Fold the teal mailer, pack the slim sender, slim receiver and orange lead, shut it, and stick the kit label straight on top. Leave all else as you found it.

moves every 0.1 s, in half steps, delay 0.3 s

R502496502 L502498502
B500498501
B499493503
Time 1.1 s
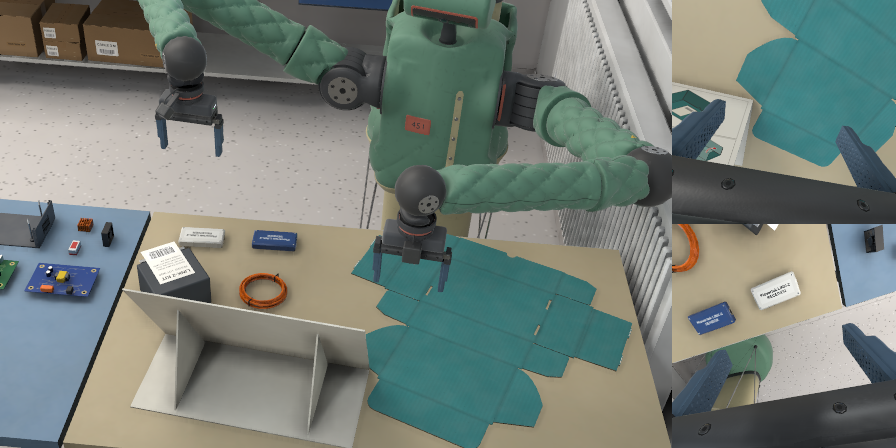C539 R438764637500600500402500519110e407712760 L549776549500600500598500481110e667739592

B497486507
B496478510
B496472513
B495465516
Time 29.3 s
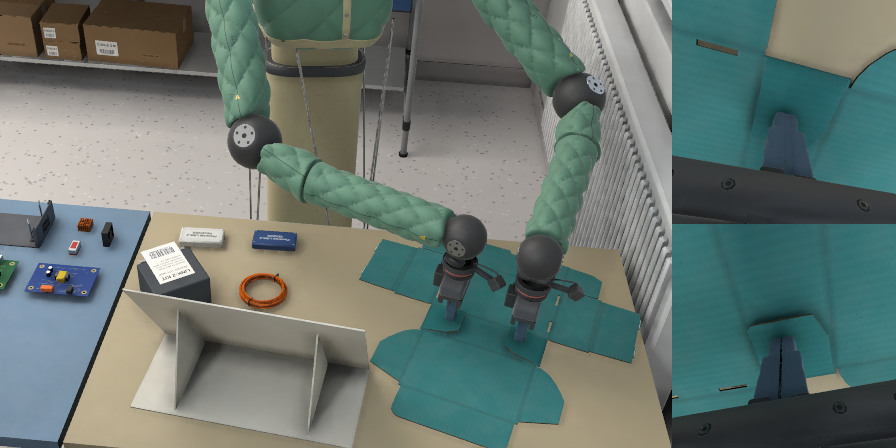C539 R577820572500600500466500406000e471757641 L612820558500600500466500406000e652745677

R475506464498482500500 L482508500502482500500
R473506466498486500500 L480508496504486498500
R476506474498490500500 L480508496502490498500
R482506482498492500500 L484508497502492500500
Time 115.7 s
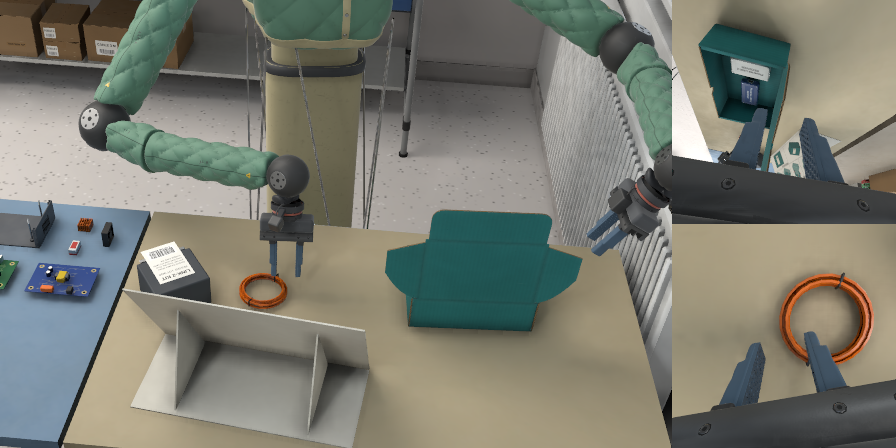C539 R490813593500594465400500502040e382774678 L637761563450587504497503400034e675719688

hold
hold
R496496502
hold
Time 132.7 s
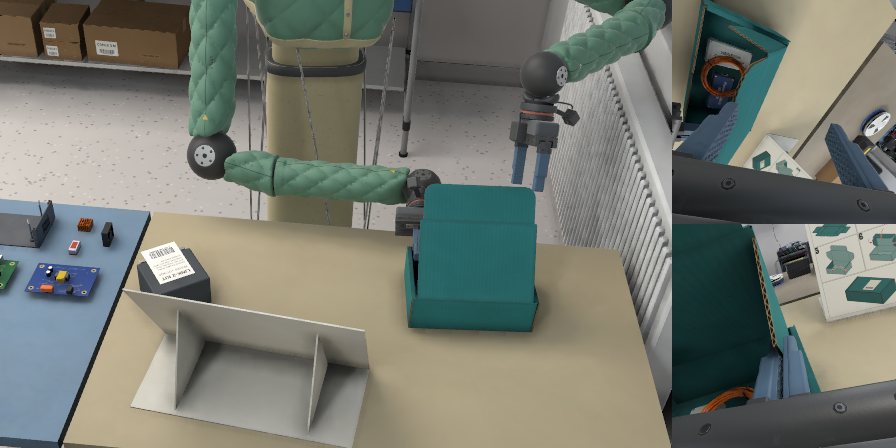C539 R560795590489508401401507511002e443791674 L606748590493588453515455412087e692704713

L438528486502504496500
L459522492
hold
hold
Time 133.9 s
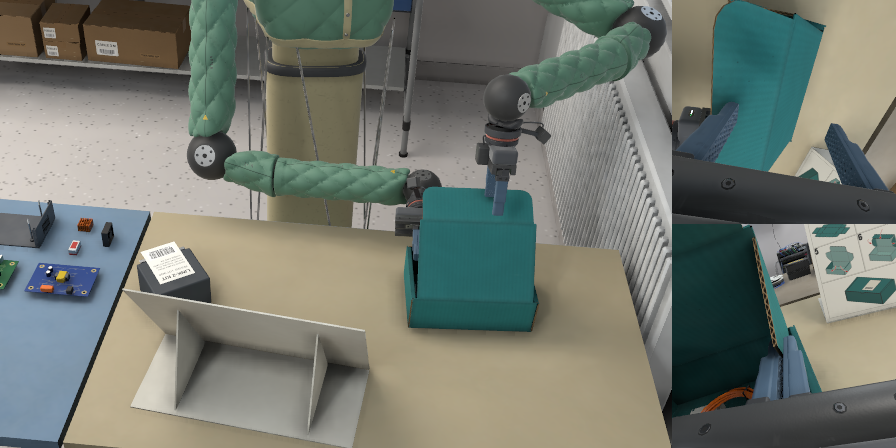C539 R559795590489507401401507512002e443791675 L593762591500597477497477403087e682712694

R498496502500502500500 L499562488536500499500e453524444
L498560478538500498500
R498496502500500500520 L497552472534498499500
L496532480520498500500
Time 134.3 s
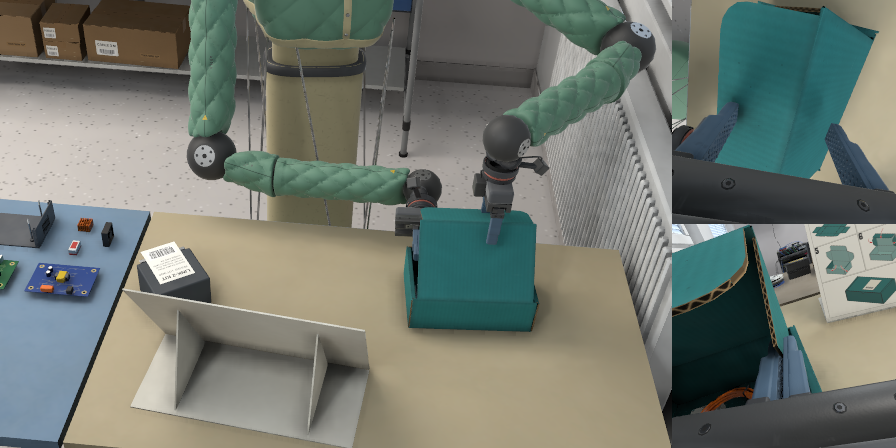C539 R560795590489508401401507512002e443791674 L593776591500600507497507400087e675718686

hold
L498502504
R499494512
R494492547 L498500502
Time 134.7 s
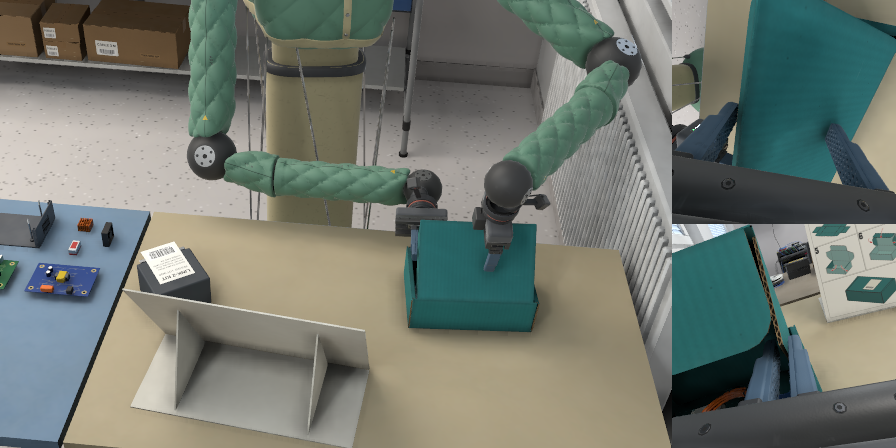C539 R560795589489508401401508512020e443790675 L593785586501596528498528404087e665722675

R485490582e488518527
R458484584e462514528
R428480569500500502514e434508524 L496500502496500500500
R414484548499498508500e419498514 L497510508486500499500
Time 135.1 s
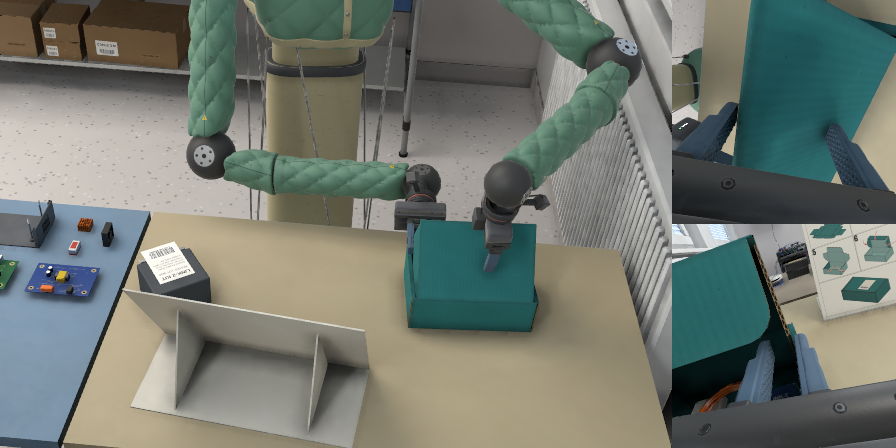C539 R559794597489508401401507512022e442792677 L593785586501596527498527404087e665722675

R409490533495496514500e408488505 L497520514474500500500
R408494523494492523500e399478495 L499524516468500501500
R407498515493488531500e391466490 L501528516468500501500
R410498508491488533500e392458488 L501528514468500501500
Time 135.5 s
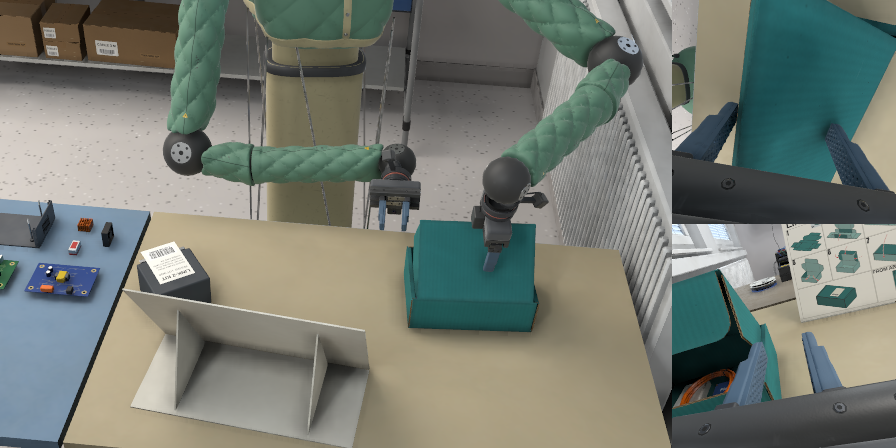C539 R544791610490507401401503510036e427794683 L593787587501598520498520402087e666722677

R408498506491488535500e393452490 L499528514468500499500
R408500506493488535500e395448494 L499528512470500499500
R406500509493488535500e393442498 L499528512474500500500
R408500508493486535500e396438502 L499518516488502501500
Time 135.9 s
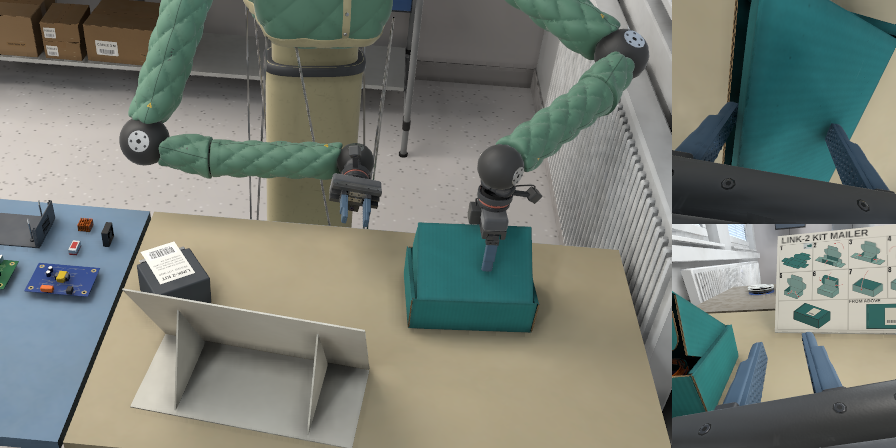C539 R524791613498501400402481502036e403787682 L593792590500600495498495400088e673723687

R410500508493486533500e402436505 L500508520506502499510
R410500508493488533500e404430507 L500510522516500499500
R408500508493488535500e407426511 L500516524518500500518
R408500508493486535500e409424516 L500518522514500501500
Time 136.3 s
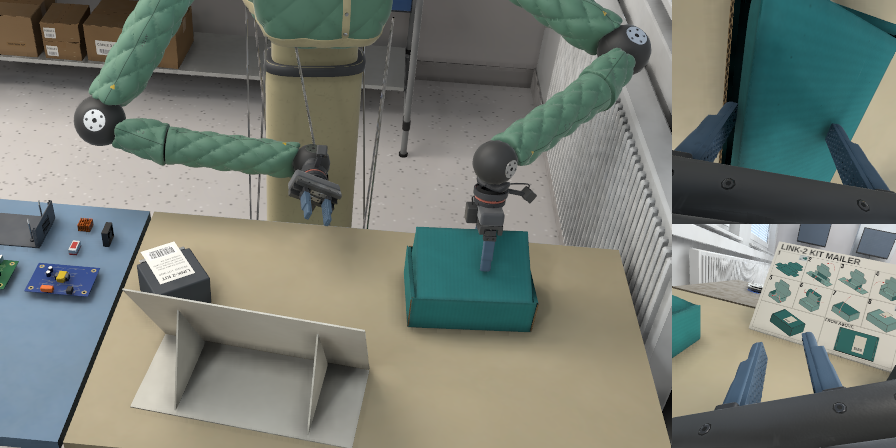C539 R504791615509497400411455493036e378774682 L593797593499598480497480402088e678725695

R408500508493486535500e412420522 L500520520512500499500
R410498508491488533500e420420523 L499518516510500499500
R411498510493488533500e426420527 L501514508508500499500
R408500508493486535500e427416531 L500512504
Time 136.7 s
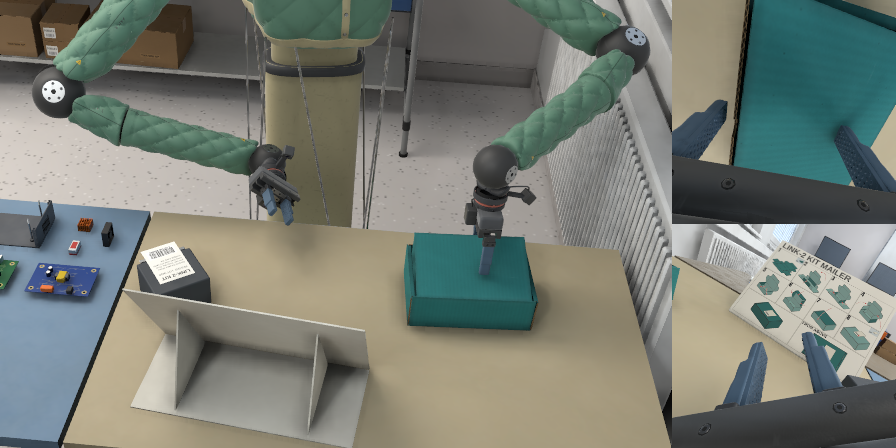C539 R484792617520496402427433488036e357758686 L593800596500599490497490401107e677725695

R408500506493486535500e431416535 L500502504
R413500510493486533500e441422538 L500470504
R410498508493486533500e444418541 L502440496500500500460
R413500510493486533500e452424543 L506442461490500501460
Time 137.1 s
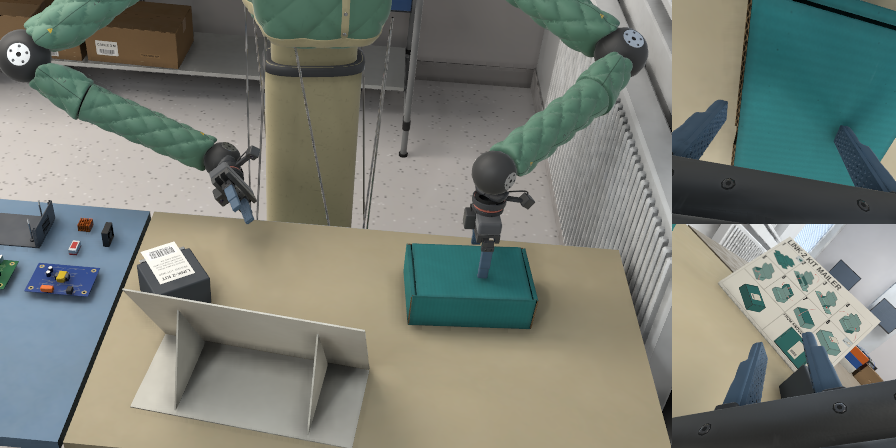C539 R464792618531497405448416486036e339739693 L593802598500600494497494400107e676726694

R408500508493488535500e456426544 L513460424482500500460
R410500508493488535500e462428542 L516472410478500500460
R416502506493486533500 L514474416478500500460
R419508497493486535500 L511482447484500501460
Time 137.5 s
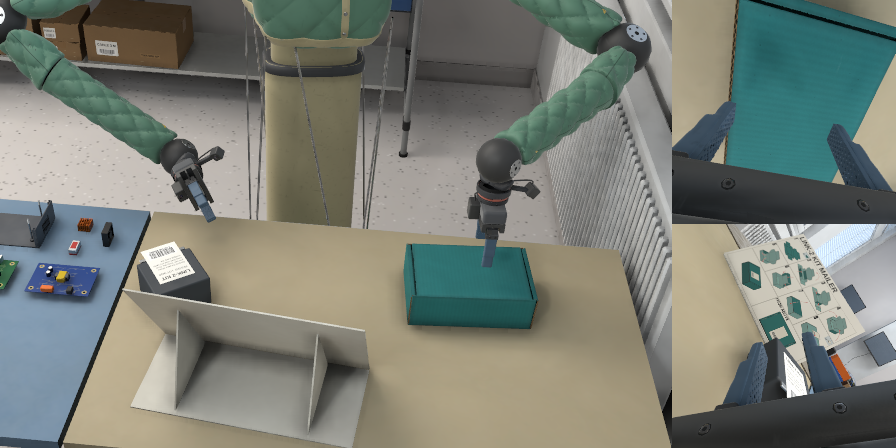C539 R444793620541502409474405486036e326721703 L594793592500599489497489401081e677723693

R430518486493488531500 L505492486494500501469
R437534466496492518500
R447546451
R473530464500500502500 L502500502
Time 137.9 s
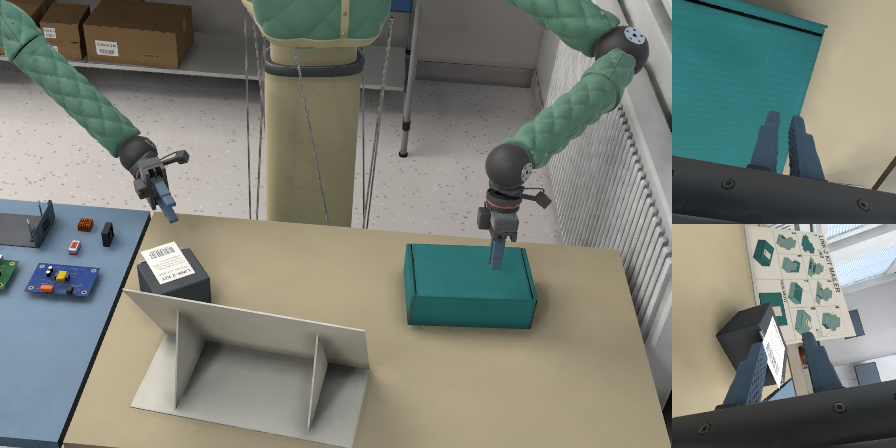C539 R426794620548509413500401490036e318706713 L596789577499597477497477403001e675723689

R493508489
hold
hold
R502496504
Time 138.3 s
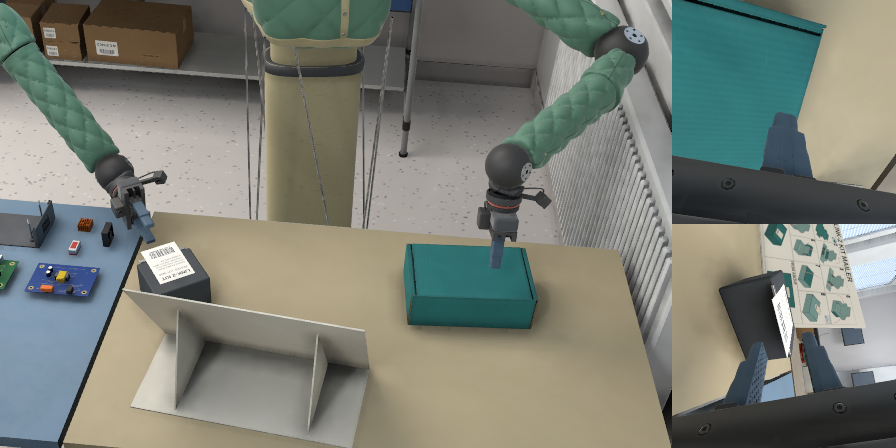C539 R416802612550511414506401491036e318706713 L596789577500597477497477403000e675723689

hold
R504498500 L502500502
R506498499 L504500502
hold
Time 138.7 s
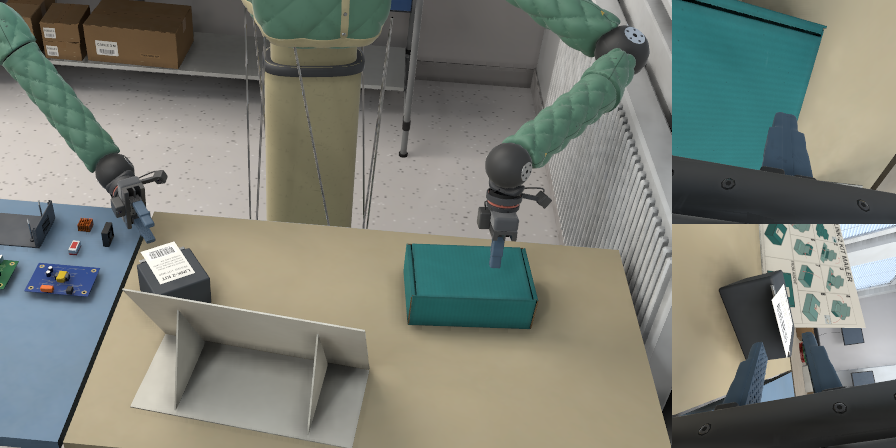C539 R416802612550511414506401491036e318706713 L596789577500597477497477403000e675723689

hold
R502496504
hold
R507500493
R521504466
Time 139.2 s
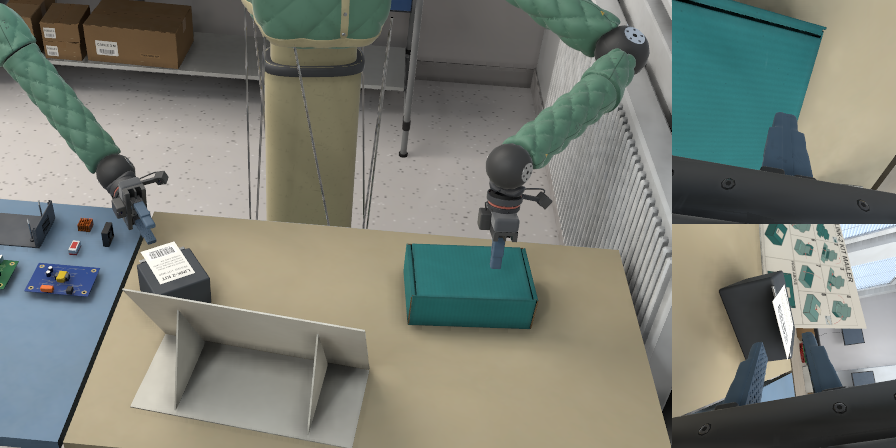C539 R417802612550511414506401491036e318706713 L596789577500597477497477403000e675723689

R529506449
R528504455e520526458
R519500470 L502498502
R509498489
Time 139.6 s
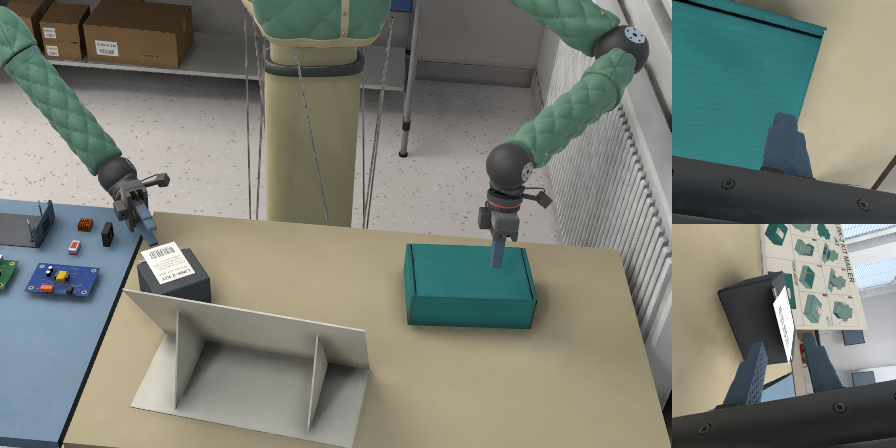C539 R419803609550511414506401491036e320709710 L597789577500597477497477403000e675723689

hold
R500496504500502500464
hold
R502496500500500500500
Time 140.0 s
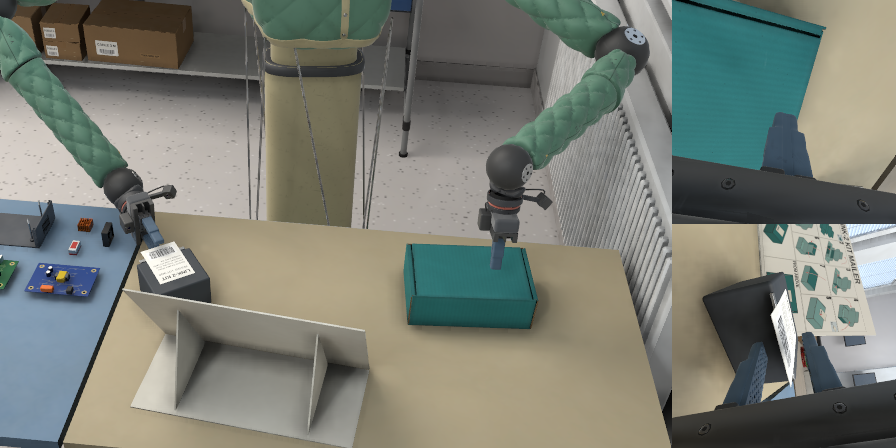C539 R423804601550511414506401491036e322712705 L596789577500597477497477403000e675723689

hold
hold
R500500502
hold
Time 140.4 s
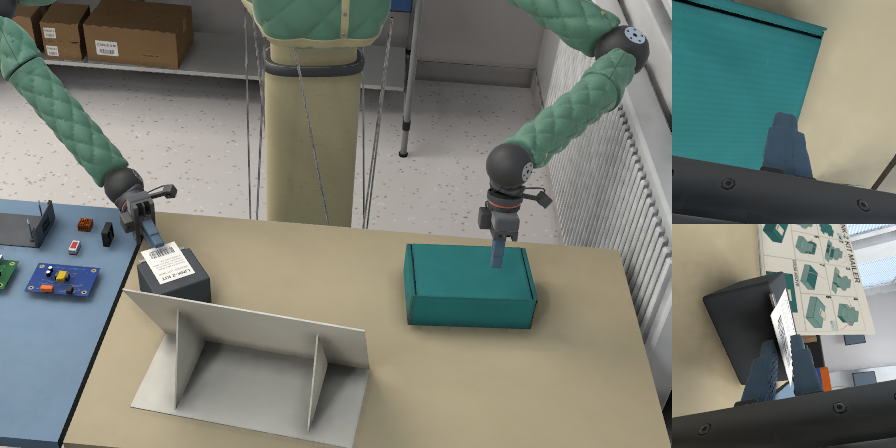C539 R423804601549511414505401491004e322712705 L597789577500597477497477403000e675723689

hold
hold
R499500506
R495498513
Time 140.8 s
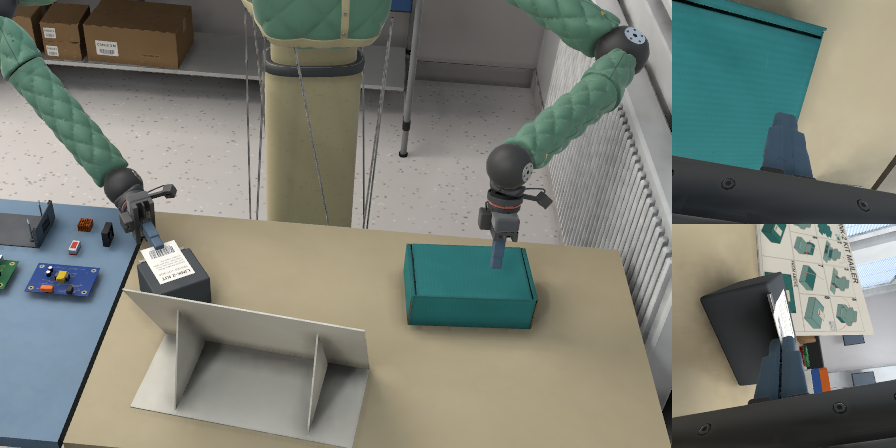C539 R423804601549510414505401491000e322712705 L597789577500597477497477403000e675723689

R494498517
R490496523
R486494527
R485488532
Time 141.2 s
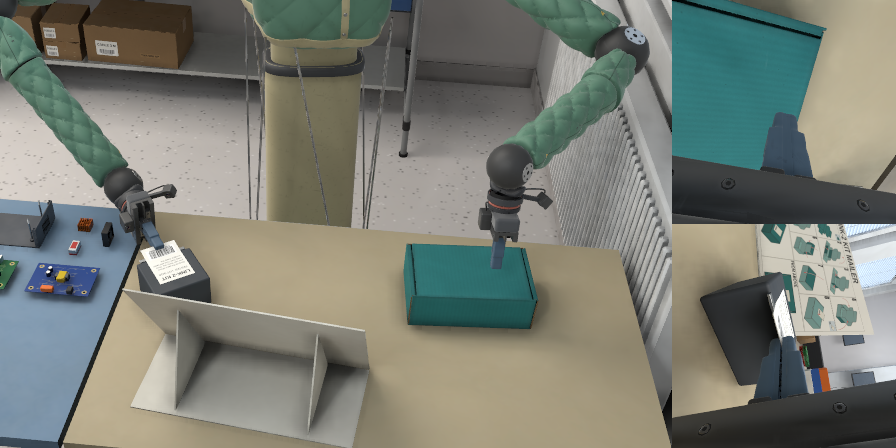C539 R423803601549510414505401491000e322712705 L597789577500597477497477403000e675723689

R485486534
R483484536
R482474544
R482462548
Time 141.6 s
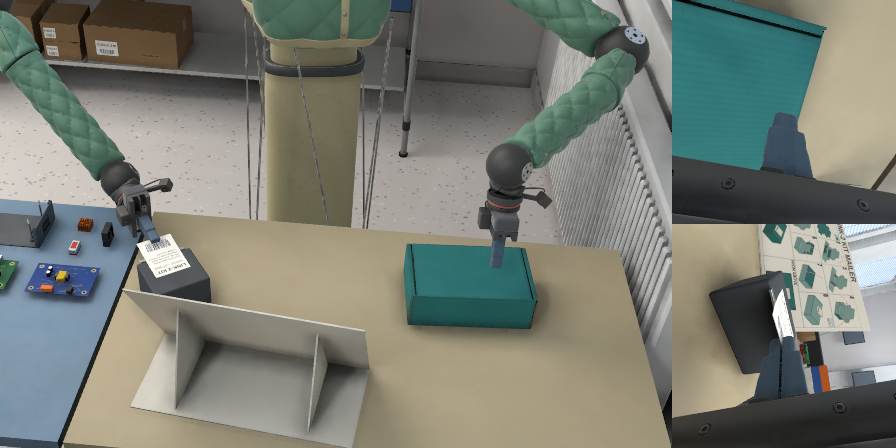C539 R420802607549511414505401491000e320709709 L596789577500597477497477403000e675723689

R485458550
R486460547
R491472533
R499488512
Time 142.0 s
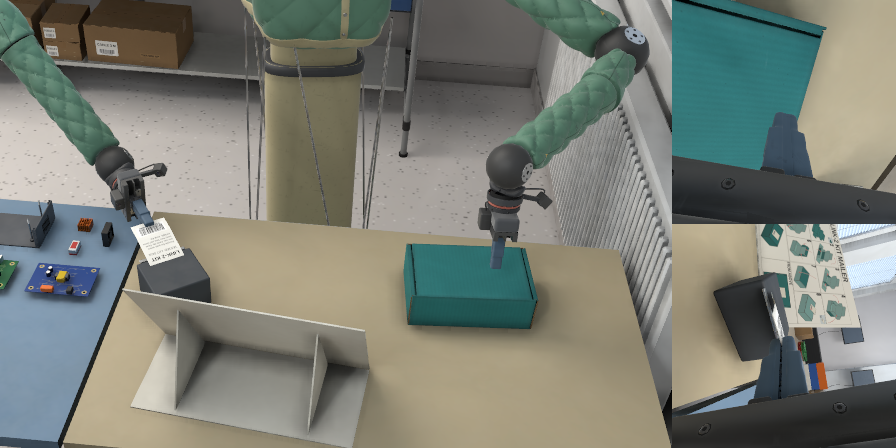C539 R415797616549511414506401491000e316702716 L596789577500597477497477403000e675723689

hold
hold
R538470496
R574446493
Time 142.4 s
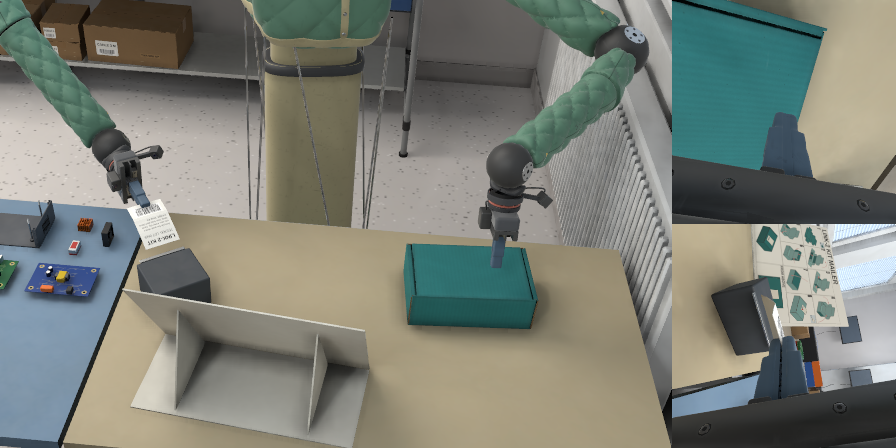C539 R413792622549511414506401491000e314696722 L597789577500597477497477403000e675723689

R596450491500502500500e514528459
R602466491500506500500e521544444
R603482488500510500500e530560431
R603494488502510500500
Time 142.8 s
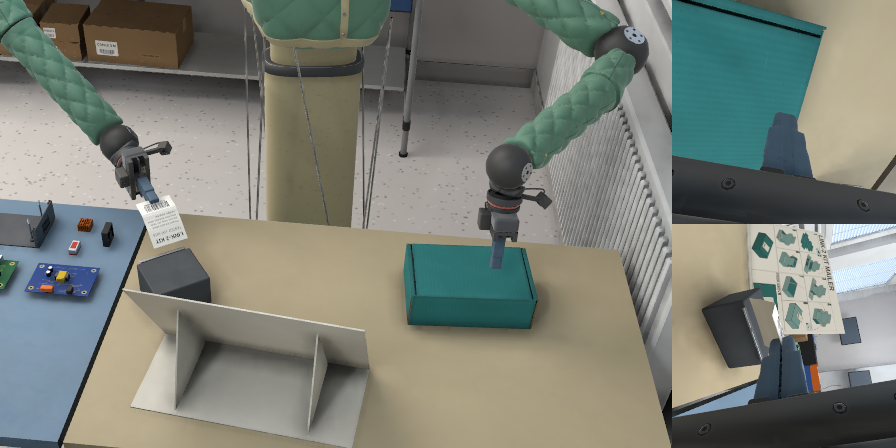C539 R421787621549511414505401491000e315697721 L596789577500597477497477403000e675723689

R601498487502510500500
R601498489500510502500
R606498490500510502500e565582416
R606496490502512500500e572580415
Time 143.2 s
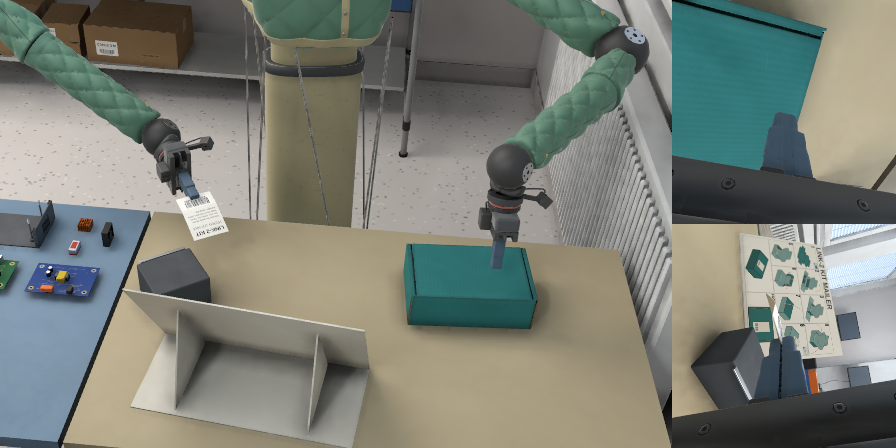C539 R444782618544511411505401490000e321709707 L597789577500597477497477403000e675723689

R605496488502512500500e579578416
R607498488500510500500e587578420
R605500488500510500500e593576425
R603500488502512500500e598574429
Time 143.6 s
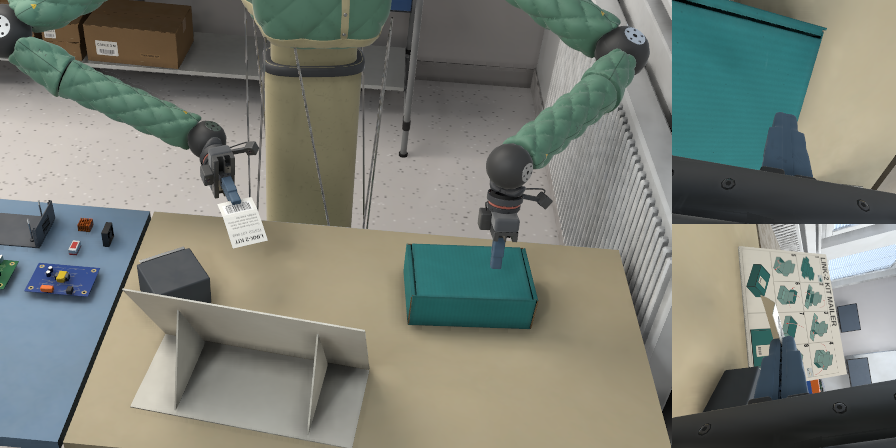C539 R466783615536513408504401488000e333726691 L597789577500597477497477403000e675723689

R599498489502512502500e602568434
R602498491502510500500e605564440
R603498488502510500500e611562445
R603498488500510500500e616558449
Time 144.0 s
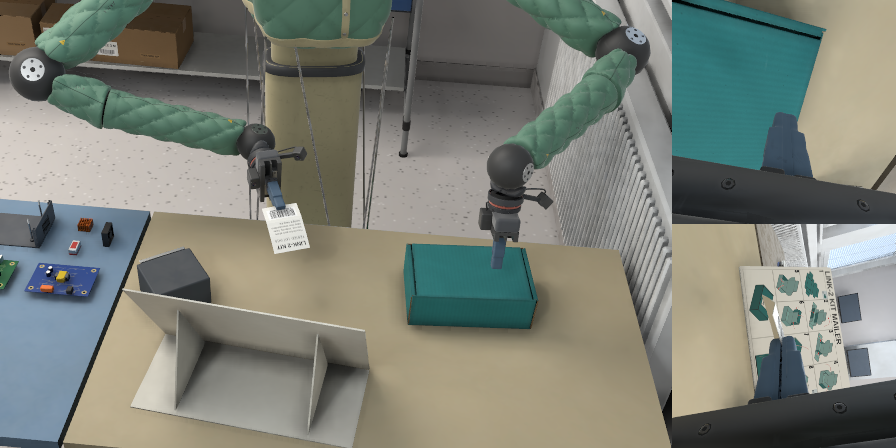C539 R490783611528513405503401487000e353743675 L597789577500597477497477403000e675723689

R603498488500510500500e620552453
R599498489502510500500e619546461
R599498489502512500500e621542467
R599498489502512500500e624536472
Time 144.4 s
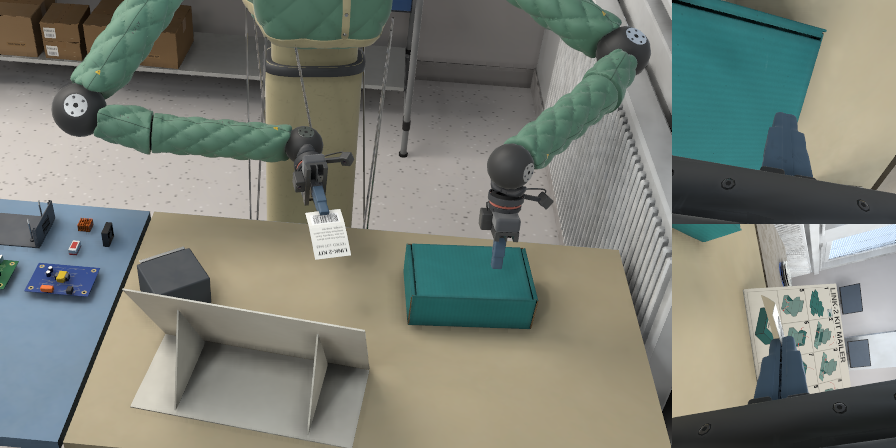C539 R513783608521514403503401486000e377757663 L597789577499597477497477403000e675723690

R601498489502510500500e624532476
R599498489500510500500e623526481
R597498489500510500500e623522485
R599496489502510500500e625516488
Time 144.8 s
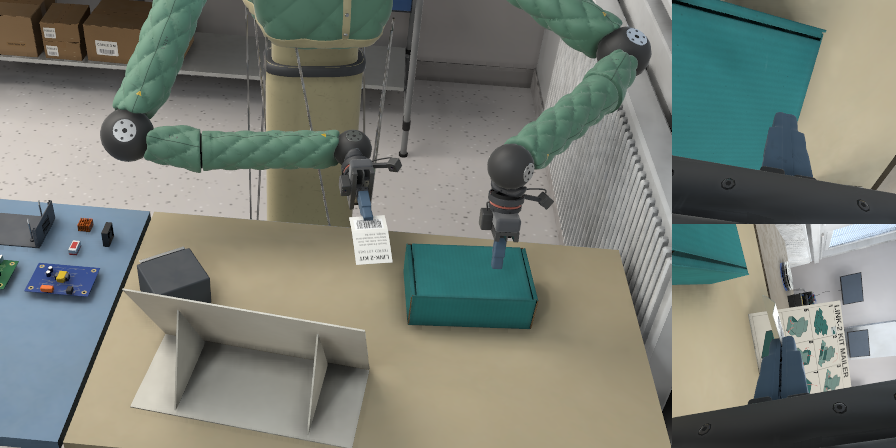C539 R536783605512516402502401484000e403766656 L597789577499597477497477403000e675723689

R599496489502510500500e624512495
R599498489502510500500e624508499
R602506493502508500500e623506503
R594510495e611502508
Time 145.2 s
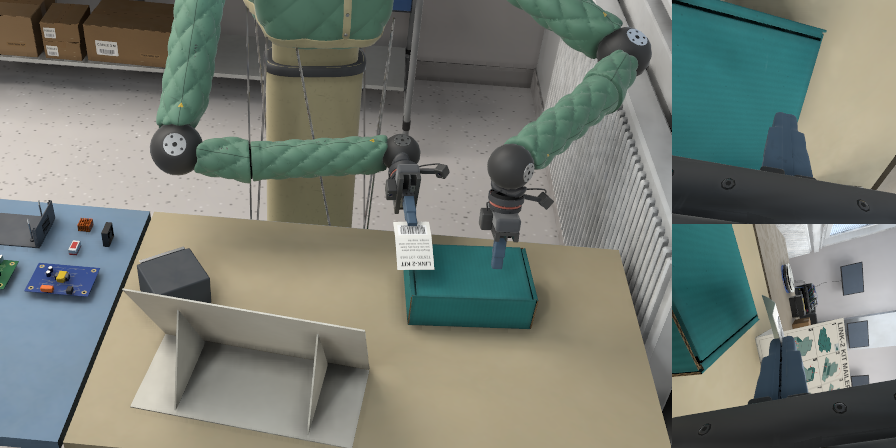C539 R559784601504517401501401483000e430771652 L597789577499597477497477403000e675723689

R554506499500502500500e567498506
R514500501e524498502
hold
hold
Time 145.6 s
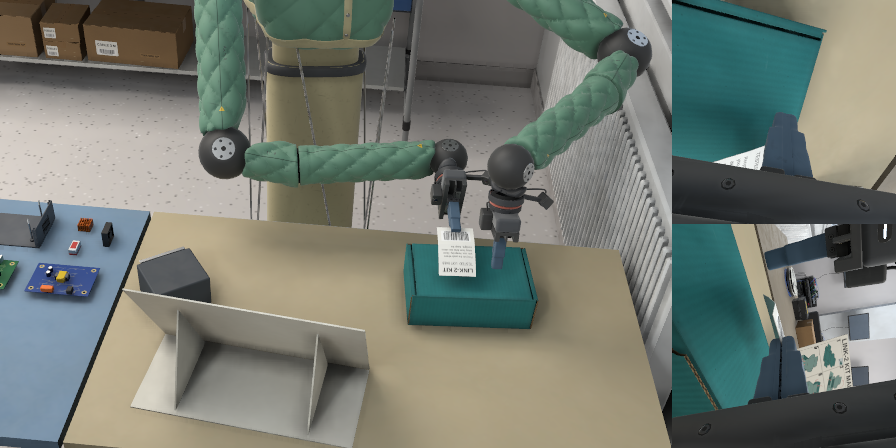C539 R581785599498517402500402483000e455773653 L597789577499597477497477403000e675723689

hold
hold
hold
R496496502
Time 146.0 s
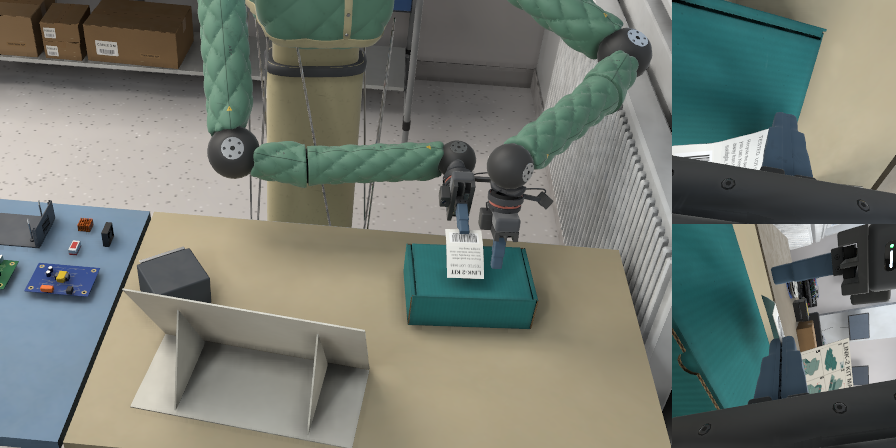C539 R583786599498517402500402483000e458773653 L597789577500597477497477403000e675723689

hold
hold
hold
hold
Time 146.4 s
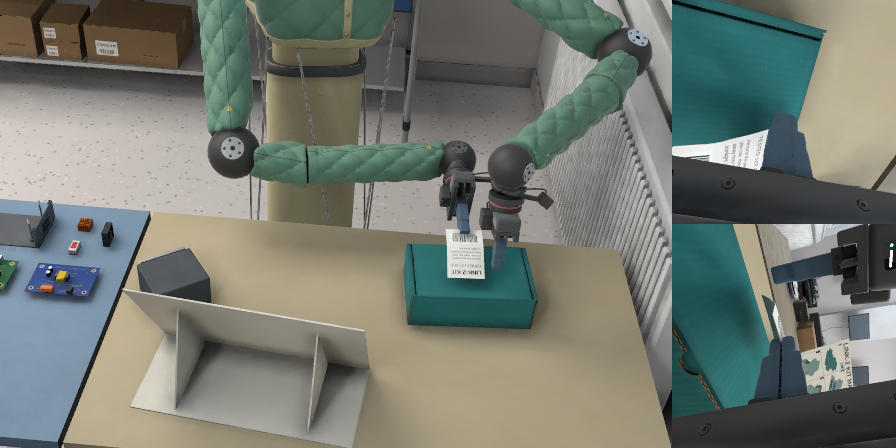C539 R583786599498517402500402483000e458773653 L597789577499597477497477403000e675723689

R496518504
R494538505 L494498503
R494540505 L469504507504498500500
R498532504500498500500 L439512512508498499500
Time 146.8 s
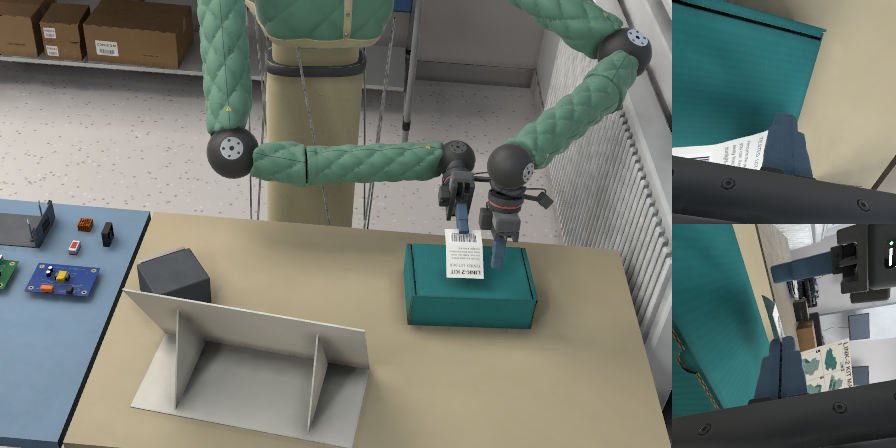C539 R583786599498517402500402483000e457773653 L597789577499597477497477403000e675723689

R498532502 L427522511510500499500
R496528500 L437528510512500499500
R498516502e512498499 L461536508516500501500e464520463
Re512496495 L482542506518500500500
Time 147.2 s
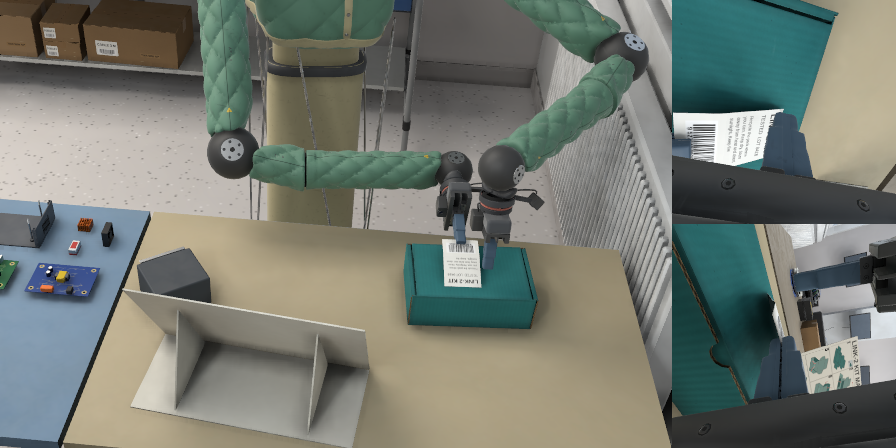C539 R582794599498517402500402483000e457776656 L591791578500598480498480402000e671725686

R500496502 L496538502512500499500
L498530502
L500514502
R498496504500500500513
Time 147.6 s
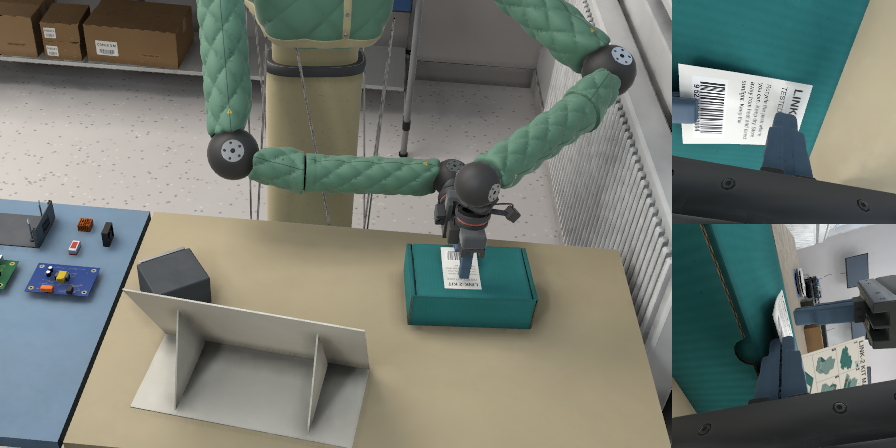C539 R582799599499517402500402483000e457776657 L582799580500600491498491400000e665729679

R498492504 L500512502
R498486504
R498488504
R499492512
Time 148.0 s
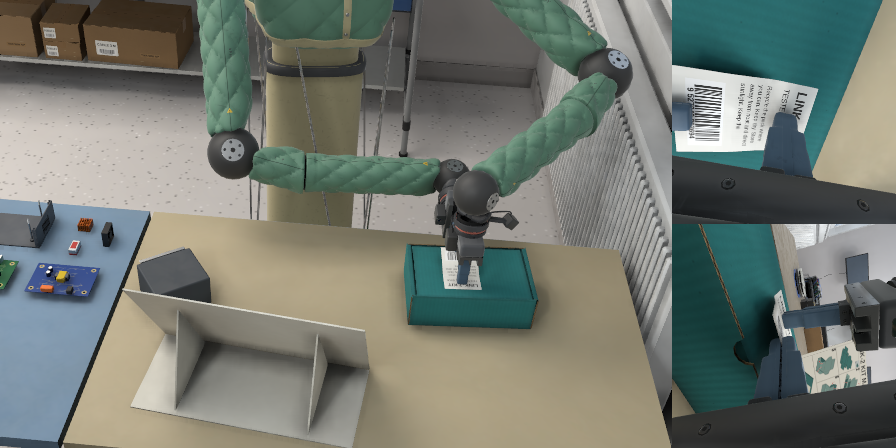C539 R582799599499517402500402483001e457776657 L581802580500600493498493400000e663731678

R498488546
R494482583e502516520 L500508502
R470476593e480516518 L500494502
R443472580500500500537e457512510 L501482508
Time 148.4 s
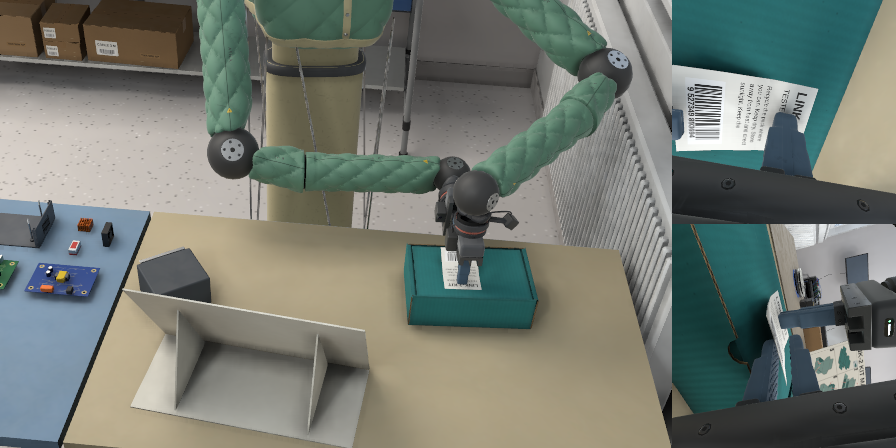C539 R582797600499518402500402482013e457776656 L581802580500600493498493400000e663731678

R427472555e442506503 L497484536
R423472537e436500500 L498496562
R422476527e436498500 L498512548
R420478525e432512520 L500520520
